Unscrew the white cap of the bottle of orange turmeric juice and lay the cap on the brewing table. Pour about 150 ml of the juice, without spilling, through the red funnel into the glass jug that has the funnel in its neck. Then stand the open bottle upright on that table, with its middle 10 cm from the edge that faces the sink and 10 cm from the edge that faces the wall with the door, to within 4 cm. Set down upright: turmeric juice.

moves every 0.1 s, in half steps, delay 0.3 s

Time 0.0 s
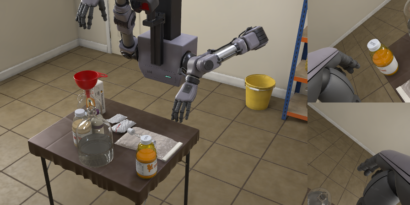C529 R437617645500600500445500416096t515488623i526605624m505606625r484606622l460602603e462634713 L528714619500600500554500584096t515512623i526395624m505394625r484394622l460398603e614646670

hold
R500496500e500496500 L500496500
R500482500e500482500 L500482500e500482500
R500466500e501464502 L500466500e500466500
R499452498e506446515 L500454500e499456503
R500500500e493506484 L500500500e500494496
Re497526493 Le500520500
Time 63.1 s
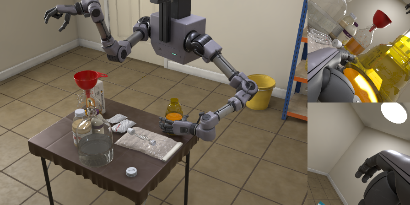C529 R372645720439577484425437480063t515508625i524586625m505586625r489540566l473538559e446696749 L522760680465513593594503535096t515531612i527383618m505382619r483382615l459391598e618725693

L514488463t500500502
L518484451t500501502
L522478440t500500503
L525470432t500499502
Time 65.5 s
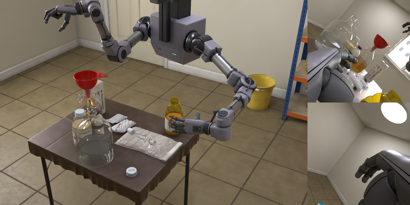C529 R372645720439577484425437480063t515508625i524586625m505586625r489540566l473538559e446696749 L534737649465514593594503535096t515523617i527383618m505382619r483382615l458388596e612715681

hold
hold
hold
hold
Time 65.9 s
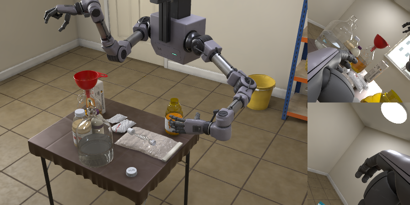C529 R372645720439577484425437480063t515508625i524586625m505586625r489540566l473538559e446696749 L534737649465514593594503535096t515523617i527383618m505382619r483382615l458388596e612715681

hold
hold
hold
hold
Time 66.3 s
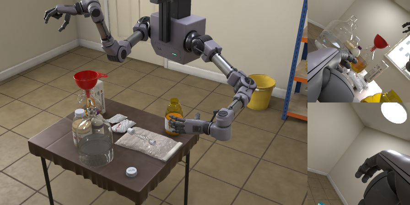C529 R372645720439577484425437480063t515508625i524586625m505586625r489540566l473538559e446696749 L534737649465514593594503535096t515523617i527383618m505382619r483382615l458388596e612715681

done
